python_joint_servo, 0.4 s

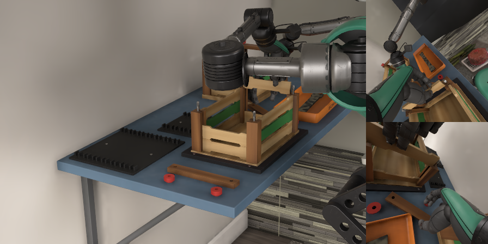R joints 82 75 -82 107 99 -49 -27, 502 -249 56, -1 1 -100, 60 80 0, 44, tips 15 17 124, 23 76 125, 6 77 125, -10 41 66, -22 39 59. L joints 97 18 -81 101 93 -64 -11, 405 -132 158, 2 4 -100, 4 100 4, 3, tips 15 -37 124, 24 -55 125, 6 -55 125, -10 -39 58, -22 -42 51. Torso joints 194. Base. Camera -284 1435 667, 51 -79 -35, -84 -54 -3
right.servo_j([1.436, 1.301, -1.424, 1.876, 1.734, -0.852, -0.477])
right.gripper.move(0.044)
right.move_thumb(0.015, 0.017, 0.124)
right.move_index(0.023, 0.076, 0.125)
right.move_middle(0.006, 0.077, 0.125)
right.move_ring(-0.010, 0.041, 0.066)
right.move_little(-0.022, 0.039, 0.059)
left.servo_j([1.691, 0.312, -1.418, 1.763, 1.628, -1.114, -0.193])
left.gripper.move(0.003)
left.move_thumb(0.015, -0.037, 0.124)
left.move_index(0.024, -0.055, 0.125)
left.move_middle(0.006, -0.055, 0.125)
left.move_ring(-0.010, -0.039, 0.058)
left.move_little(-0.022, -0.042, 0.051)
torso.move(0.194)
base.move(0.000, 0.000, 0.000)

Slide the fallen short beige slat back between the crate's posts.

right.servo_j([1.436, 1.302, -1.424, 1.875, 1.735, -0.852, -0.479])
right.move_middle(0.007, 0.076, 0.125)
right.move_little(-0.021, 0.039, 0.059)
left.servo_j([1.648, 0.363, -1.405, 1.807, 1.608, -1.048, -0.197])
left.gripper.move(0.000)
left.move_thumb(0.015, -0.052, 0.119)
left.move_index(0.022, -0.049, 0.123)
left.move_middle(0.006, -0.047, 0.121)
left.move_ring(-0.010, -0.038, 0.058)
left.move_little(-0.021, -0.042, 0.050)
